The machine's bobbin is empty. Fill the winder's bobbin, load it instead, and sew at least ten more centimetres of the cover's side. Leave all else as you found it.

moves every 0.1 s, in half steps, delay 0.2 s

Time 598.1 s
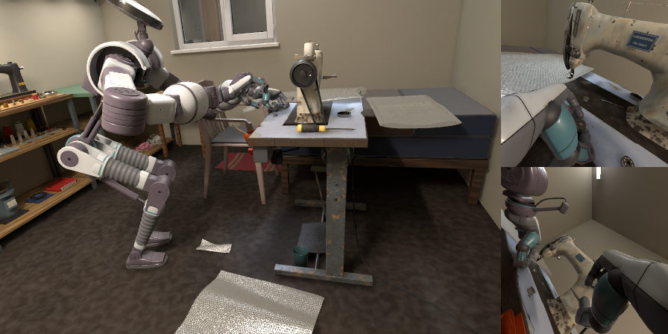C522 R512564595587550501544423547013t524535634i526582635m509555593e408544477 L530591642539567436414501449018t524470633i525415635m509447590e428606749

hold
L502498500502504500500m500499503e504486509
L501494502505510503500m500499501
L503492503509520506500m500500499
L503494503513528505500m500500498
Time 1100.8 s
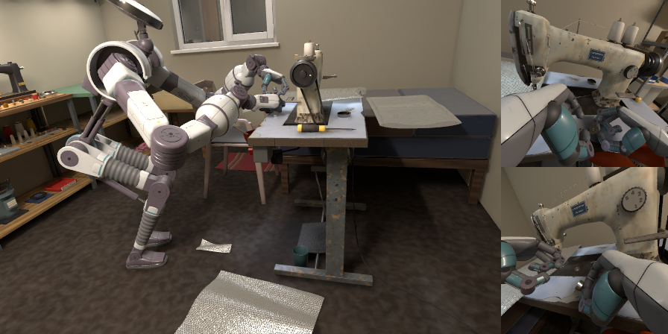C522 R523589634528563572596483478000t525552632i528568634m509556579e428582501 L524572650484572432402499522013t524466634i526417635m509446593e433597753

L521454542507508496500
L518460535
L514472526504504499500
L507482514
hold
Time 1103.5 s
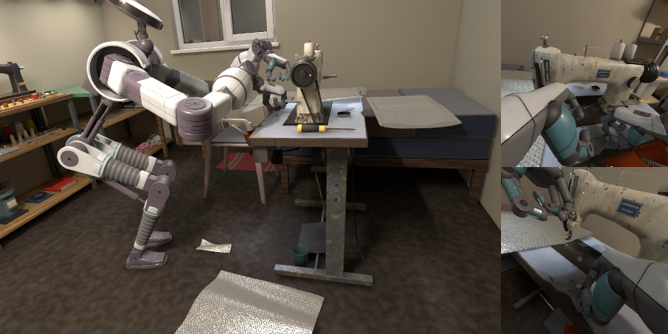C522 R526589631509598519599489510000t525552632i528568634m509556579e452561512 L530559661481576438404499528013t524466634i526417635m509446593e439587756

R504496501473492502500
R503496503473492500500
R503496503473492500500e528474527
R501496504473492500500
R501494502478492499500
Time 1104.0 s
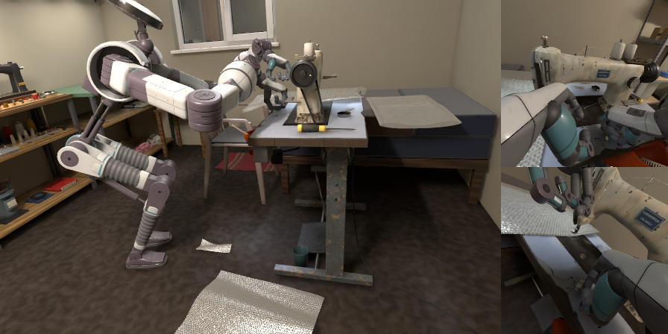C522 R527588630507600494598494520000t525552631i527568634m509556579e460556519 L530559661481576438404499528013t524466634i526417635m509446593e439587756

R500498502484494500500
R502498500490496500500
hold
hold
hold
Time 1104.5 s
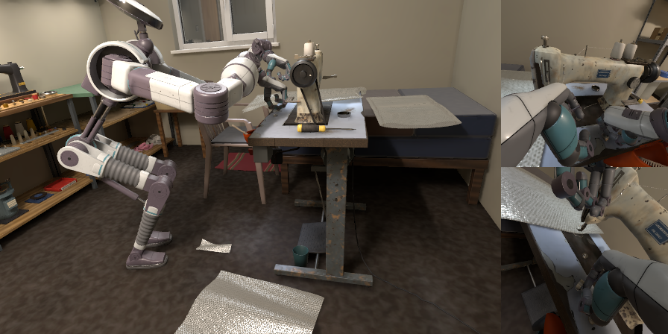C522 R527588630508598484597497525000t525552631i527568634m509556579e463553523 L530559661481576438404499528013t524466634i526417635m509446593e439587756

R500498500496498499500
R501498502490498498500
R501498504484496498500
R501496506480494497500
R501496504478492499500
R501498504476492498500e521476524
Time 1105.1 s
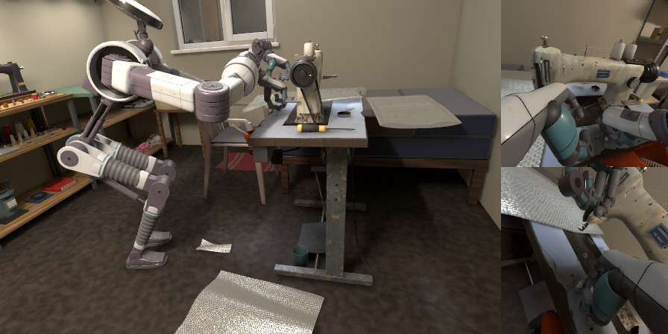C522 R527587630509597476596498527000t525552631i527568634m509556579e466551526 L530559661481576438404499528013t524466634i526417635m509446593e439587756

R501498504476492496500
R501496506476492496500
R501496504476492496500
R501498506476492496500
R501500504477492494500
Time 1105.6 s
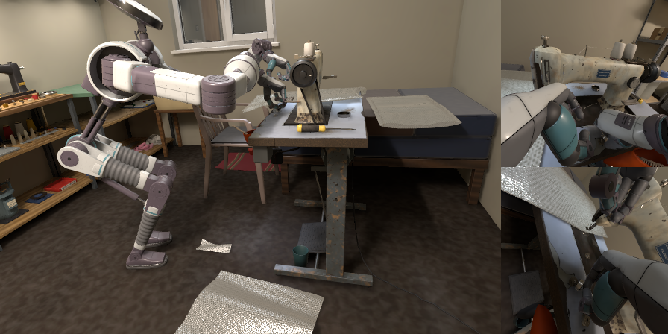C522 R527586631514589456594502534000t525552631i527568634m509556579e471546533 L530559661481576438404499528013t524466634i526417635m509446593e439587756

R501498504479492495500
R499498504479492495500
R499498504477492494500
R499498506477490494500e513480524
R501500506479490495500
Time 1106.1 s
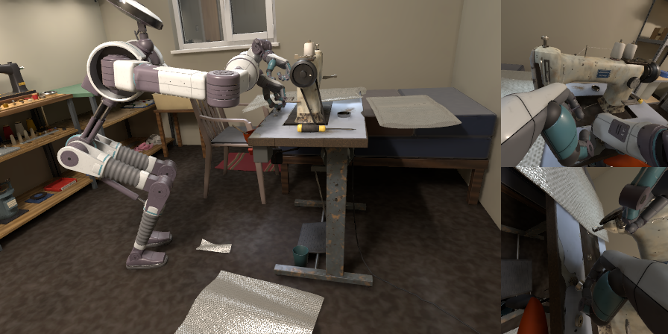C522 R528585631521579442592505540000t525552631i527568634m509556579e474543539 L530559661481576438404499528013t524466634i526417635m509446593e439587756

R501500504481490495500
R499500506479488493500
R499500506479488493500
R499502506479488493500
R499502504479490493500e508482516
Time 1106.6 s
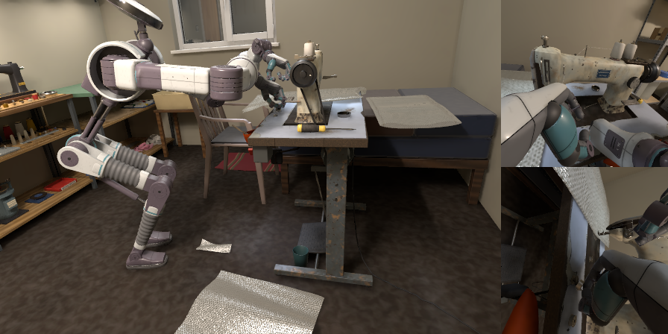C522 R528585632532564430587509548000t525552631i527568634m509556579e477539544 L530559661481576438404499528013t524466634i526417635m509446593e439587756

R497502503480490491500
R499500506481490491500t502508496
R497502505481488491500
R499502504481488491500
R497502503480488491500
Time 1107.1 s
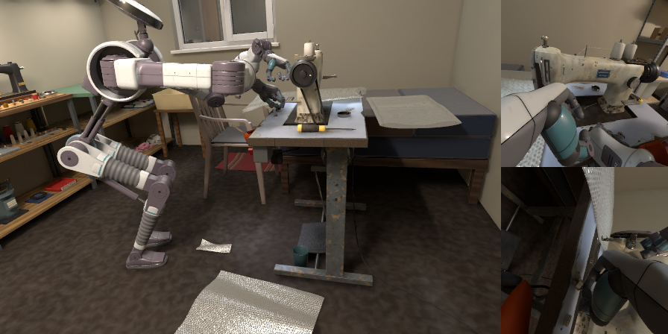C522 R528584633541550424584511553000t525552631i527568634m509556579e479536548 L530559661481576438404499528013t524466634i526417635m509446593e439587756

R497502505480490489500
R497504505480488489500e506484516
R497504503482488490500
R497504503483488492500
R497506503485490492500
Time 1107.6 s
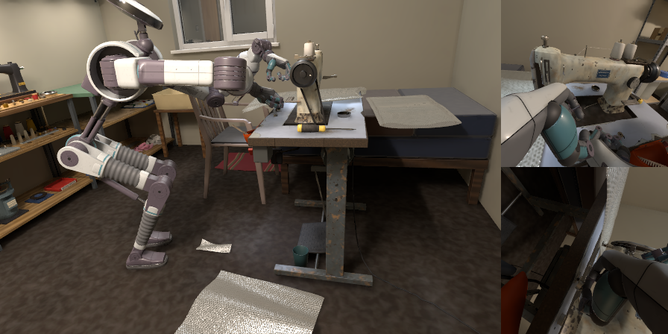C522 R528584634553532422579514559000t525552631i527568634m509556579e480533551 L530559661481576438404499528013t524466634i526417635m509446593e439587756

R498506501489492493500
R498506501493496496500
hold
hold
hold
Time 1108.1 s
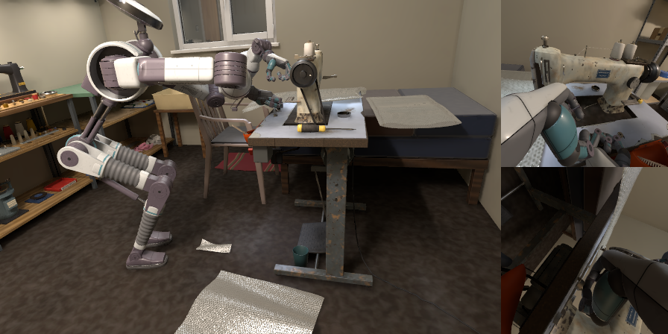C522 R528583634560522423576515563000t525552631i527568635m509556579e480531552 L530559661481576438404499528013t524466634i526417635m509446593e439587756

R500500500
R500496500
R500490500
R500484498
R500484500
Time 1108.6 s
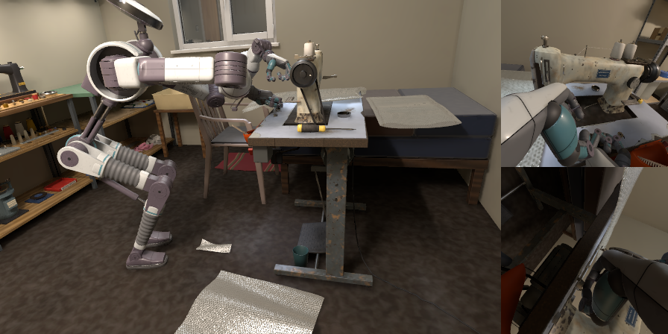C522 R528583634560522423576515563000t525552631i527568635m509556579e480531552 L530559661481576438404499528013t524466634i526417635m509446593e439587756

R500488500
hold
hold
R500500500
hold
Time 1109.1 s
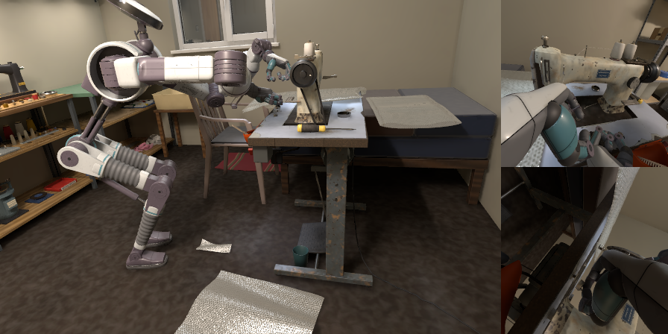C522 R528580634559522423576515563000t525552631i527568635m509556579e480530552 L530559661481576438404499528013t524466634i526417635m509446593e439587756

hold
R497500495500494500500e496488489
R495500488498490501500
R492500482496486501500
R491500477494484501500
R491500475494482501500
R491500475494482501500
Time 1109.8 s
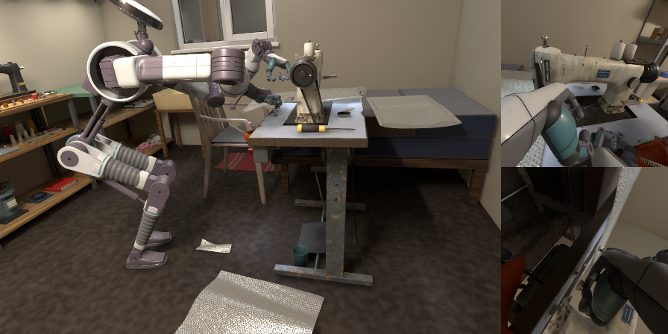C522 R527580632566520428570517569000t525552631i527568635m509556579e478527546 L530559661481576438404499528013t524466634i526417635m509446593e439587756

R493504480493480502500
R494506484493480502500
R495508486494482501500
R495512488494484501500e485490470
R498514493e492494482
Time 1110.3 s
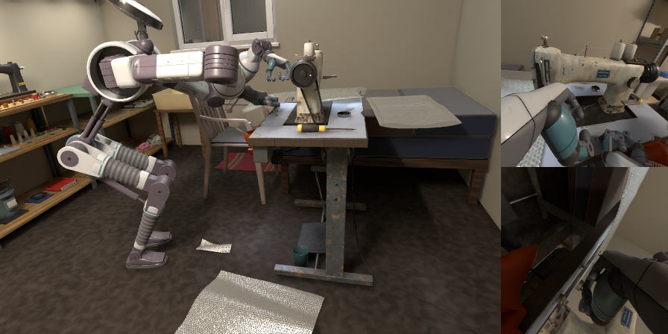C522 R526581627577517439558522579000t525552631i527568635m509556579e473524534 L530559661481576438404499528013t524466634i526417635m509446593e439587756

R499516498e499502498
hold
hold
hold
hold
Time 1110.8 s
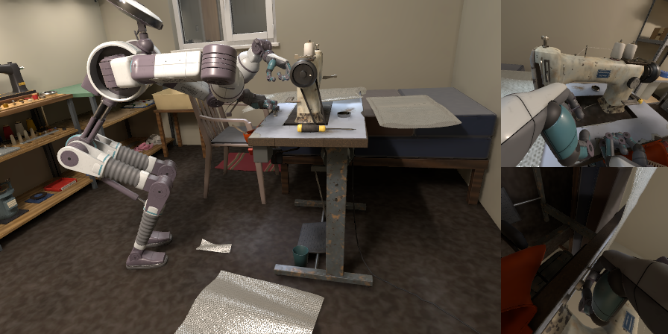C522 R525583627580516441554524580000t525552631i527568635m509556579e472524533 L530559661481576438404499528013t524466634i526417635m509446593e439587756

R500504500
R500508500500498500500
R500512500
R499512498
R500498500
hold
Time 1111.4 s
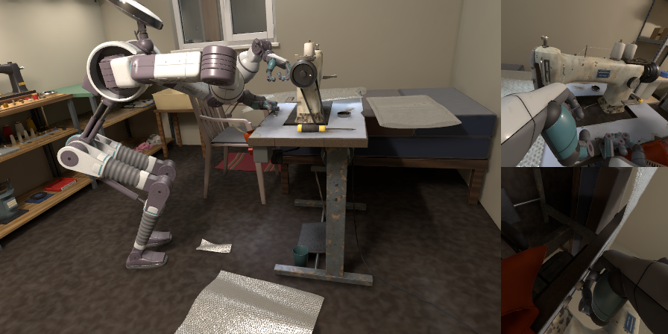C522 R525585627580516442554523581000t525552631i527568635m509556579e472525532 L530559661482576438404499528013t524466634i526417635m509446593e439587756

hold
hold
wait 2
Rt501505498i501494497
Rt500501500i500499500
Rt500499500i500501500
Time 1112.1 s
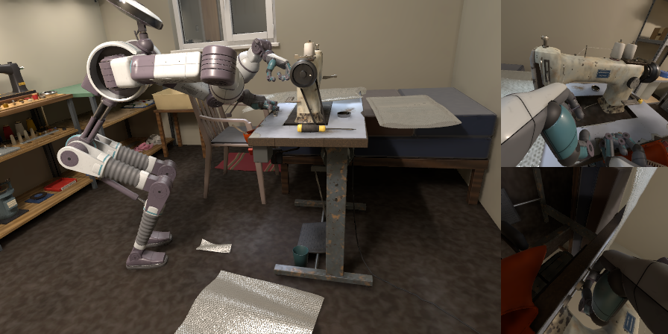C522 R525584627580516442554524581000t525552631i527568635m509556579e472525532 L530559661481576438404499528013t524466634i526417635m509446593e439587756

hold
Rt500499499i500501499
hold
Rt501498500i500502500
Rt501498500i500502500
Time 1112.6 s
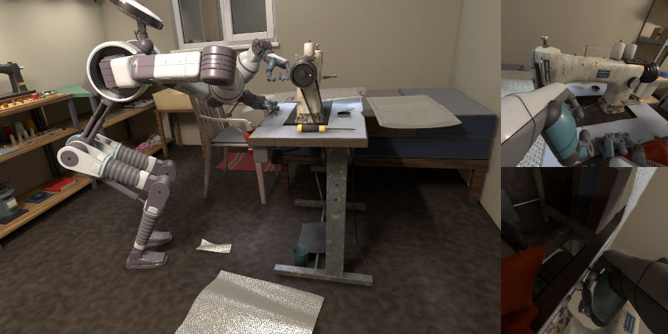C522 R525584627580516442554524581000t525550631i527570635m509556579e472525532 L530559661481576438404499528013t524466634i526417635m509446593e439587756

hold
R500500500
hold
hold
hold
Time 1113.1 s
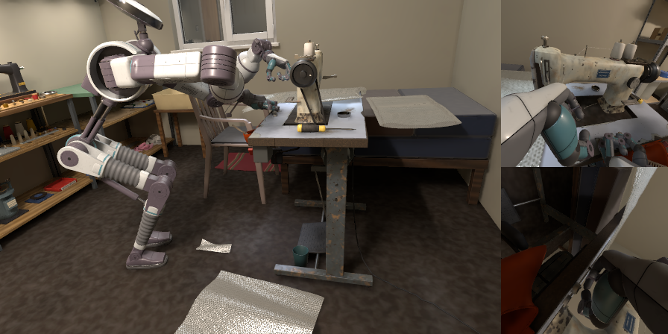C522 R525584627580516442554524581000t526548631i527572635m509556579e472525532 L530559661481576438404499528013t524466634i526417635m509446593e439587756

hold
R500498500
R500496500
R500496500
R502496500t500499501i500499500m500499503
R502496500t499498501m500498508
R501494502t499497501m500498509
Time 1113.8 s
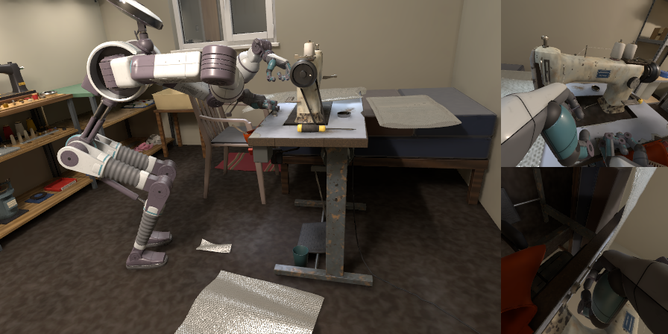C522 R525583627580516442554524581000t526548632i527572635m509555581e472525532 L530559661481576438404499528013t524466634i526417635m509446593e439587756

Rt499497501i500501501m500500508
Rm499501506
hold
Rm500500502
Rm500500501
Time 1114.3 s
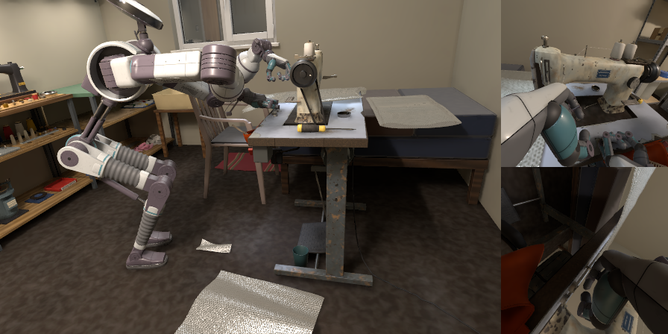C522 R526583627580516442554524581000t525545633i527573636m508554591e472524532 L530559661481576438404499528013t524466634i526417635m509446593e439587756

R499488498502502500500m500500501
R499466498504502501500
R497454495509508504500e495474488
R496462491519514509500
R495472488526520512500
R495482486529524515500
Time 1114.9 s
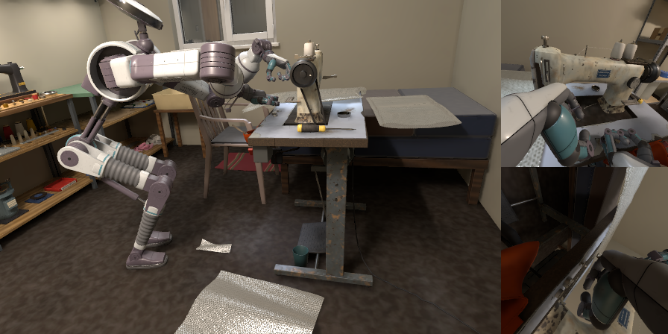C522 R525576626578520440556521580000t524544633i527573636m508554593e471521530 L530559661481576438404499528013t524466634i526417635m509446593e439587756

R495482486529524515500
R495482485530524513500e492502484
R494482484530524513500
R494480484528524513500
R494482484527522515500
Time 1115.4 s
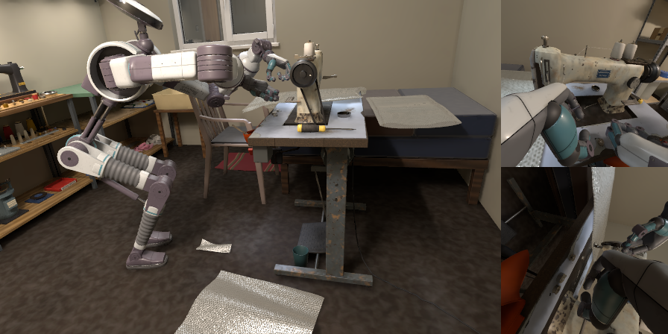C522 R523573622561545435569509572000t524544633i527573636m508554593e469522527 L530559661481576438404499528013t524466634i526417635m509446593e439587756

R496482483530522513500
R496482483530522513500
R494482482528524513500e488500481
R494484482527524515500e487498478
R494484482529522515500e484502480
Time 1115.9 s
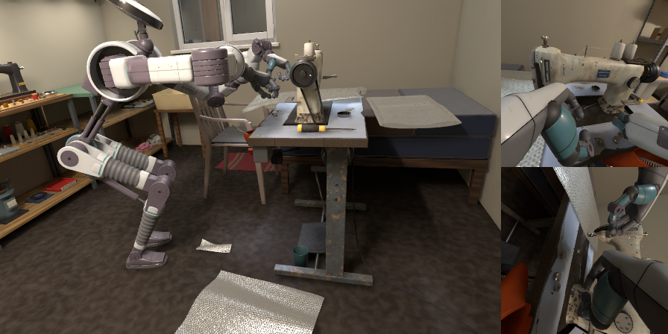C522 R520569618542567439581502558000t524544633i527573636m508554593e466524521 L530559661481576438404499528013t524466634i526417635m509446593e439587756

R494482480529522515500e481504475
R494484480530522513500
R495482478530522513500
R492484471530524511500
R492484465531522509500
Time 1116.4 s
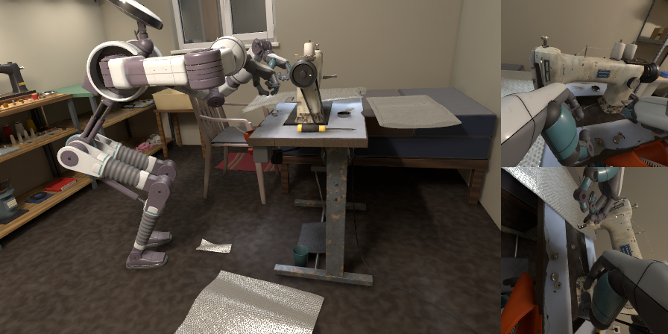C522 R518566614522586453591500541000t524544633i527573636m508554593e461525515 L530559661482576438404499528013t524466634i526417635m509446593e439587756

R487486458531522507500
R485484451532522504500
R483482449533522502500e437504436
R484484447533522502500
R484484445532522504500
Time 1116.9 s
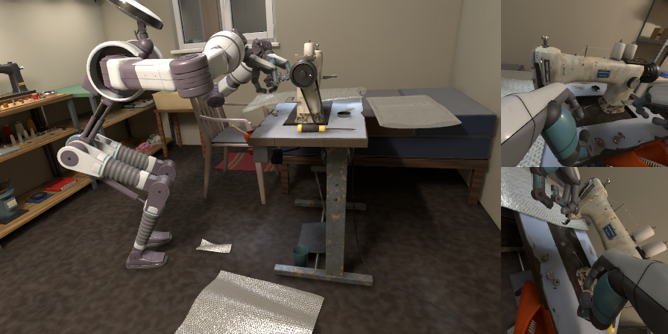C522 R514562605509597476597497522000t524544633i527573636m508554593e449528501 L530559661481576438404499528013t524466634i526417635m509446593e439587756

R484486445532520504500
R484486447534520502500
R482486446534522502500
R482486444532522504500
R482486444532522504500
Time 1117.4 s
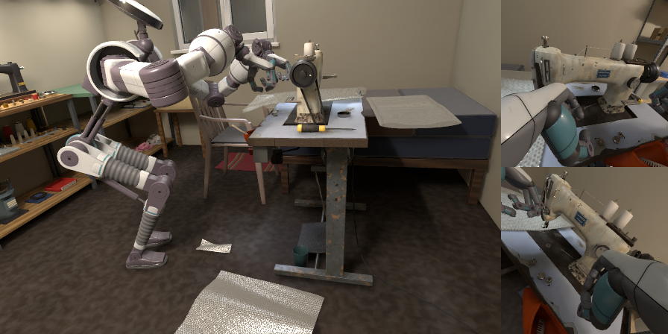C522 R509558591505600506600495500000t524544633i527573636m508554593e430530486 L530559661481576438404499528013t524466634i526417635m509446593e439587756

R482486446533522502500
R483488451531520501500
R487490460524514502500
R492496473516510502500
hold
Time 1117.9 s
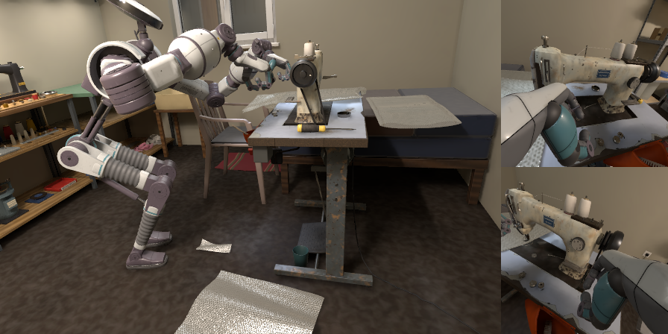C522 R505555581507595529599498483000t524544633i527573636m508554593e409529476 L530559661481576438404499528013t524466634i526417635m509446593e439587756

hold
hold
R500500500500500500500
L499502498t500503500i500498501
L495510485505504497500
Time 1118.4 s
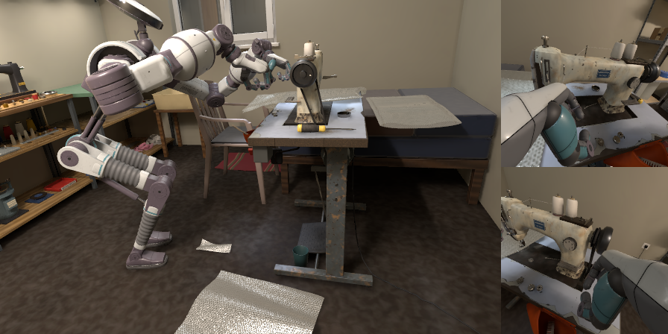C522 R505554579507594533598500480000t524544633i527573636m508554593e406529475 L530559661481576438404499528013t524466634i526417635m509446593e439587756

L493520468510508494500i500498500
L488532446516512492500
L485542433519514488500
L482546428522516487500
L482546428522516487500
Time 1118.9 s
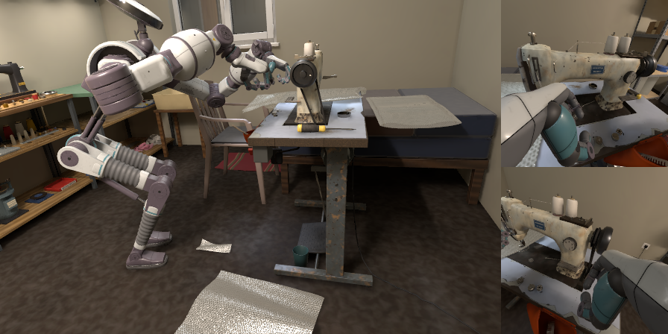C522 R505554579507594534598500480000t524544633i527573636m508554593e406529475 L528566652482583447406502535017t524468634i526415635m509446593e441587752

L483544426522516487500
L483546426522516487500
L483546426522516487500
L482546430519516488500
L483538441517514490500
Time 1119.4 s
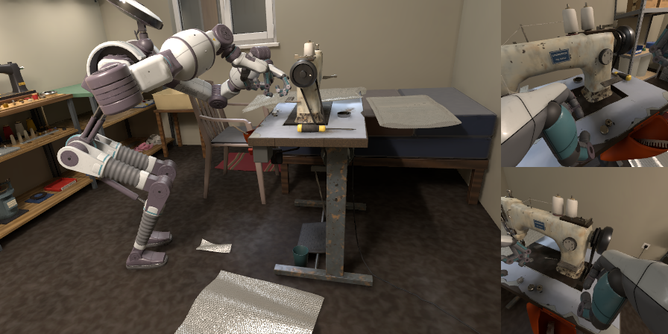C522 R505554579507594534598500480000t524544633i527573636m508554593e406529475 L524577636485592464412504547017t524468634i526415635m509446593e447588743

L488530456514510493500
L493514476507504496500
L498506491
hold
hold
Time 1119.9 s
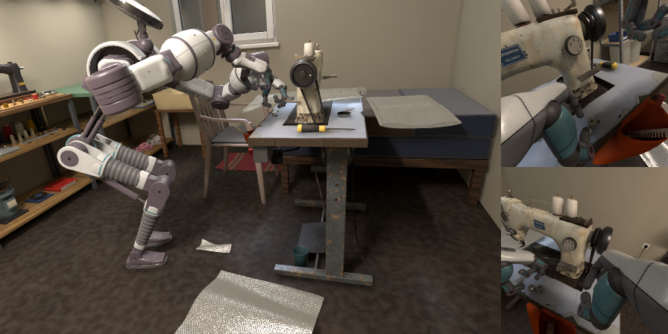C522 R505554578507594534598500480000t524544633i527573636m508554593e406529475 L521584625489597476416504555017t524468634i526415635m509446593e450588737

hold
L500504500500502500500
L501508502
L501516504
L501520504
L500522502
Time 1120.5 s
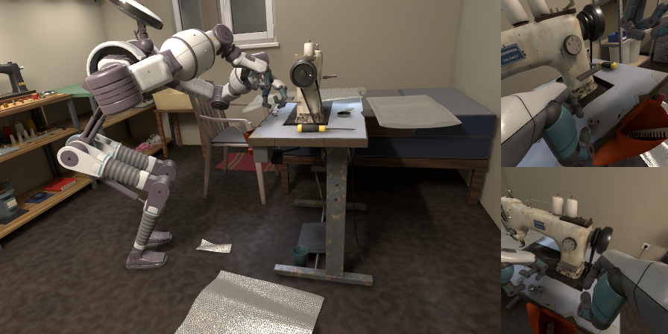C522 R505554579507594534598500480000t524544633i527573636m508554593e406529475 L521586626489596476417504556017t524468634i526415635m509446593e449589737

L500520500
L500516500
L502512500
hold
L500504500
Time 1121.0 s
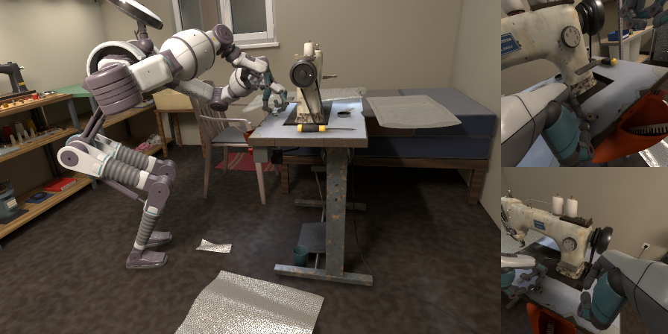C522 R505554579507594534598500480000t524544633i527573636m508554593e406529475 L521590626489596476417504556017t524468634i526415635m509446593e447591738

hold
hold
hold
L500502502
L500506502
L500510500
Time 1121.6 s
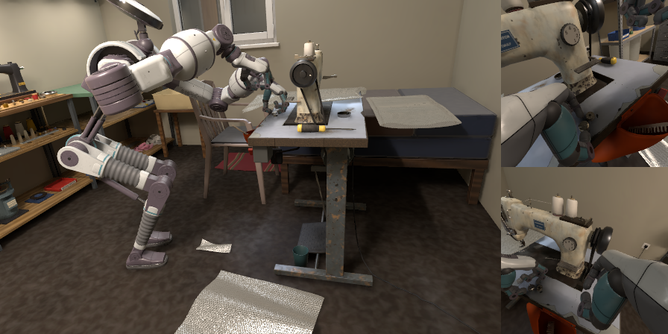C522 R505554579507594534598500480000t524544633i527573636m508554593e406529475 L521591626489596476417504555017t524468634i526415635m509446593e447591738

L500514500
L500500500
hold
hold
hold
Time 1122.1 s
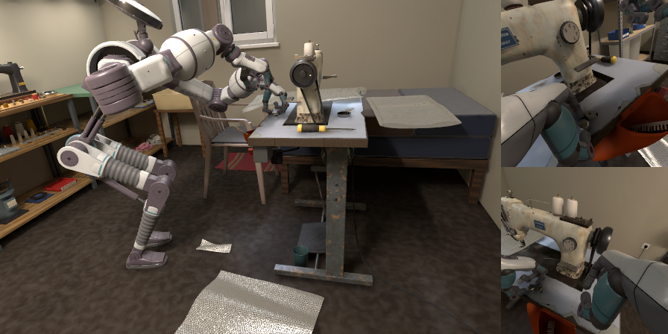C522 R505554579507594534598500480000t524544633i527573636m508554593e406529475 L521591626489596476417504555017t524468633i526415635m509446593e447592738

hold
hold
hold
L500504500t500501500
L500508500
L500500500
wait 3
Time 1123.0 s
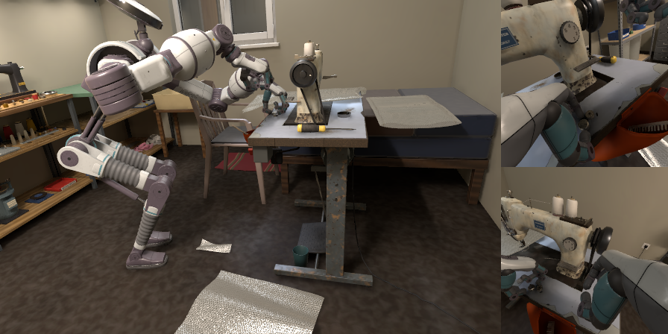C522 R505554579507594534598500480000t524544633i527573636m508554593e406529475 L521592626489596476417504555018t524469633i526415635m509446593e447592738

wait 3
L500504500
L500508500
L500500500
Lt499500500
hold
hold
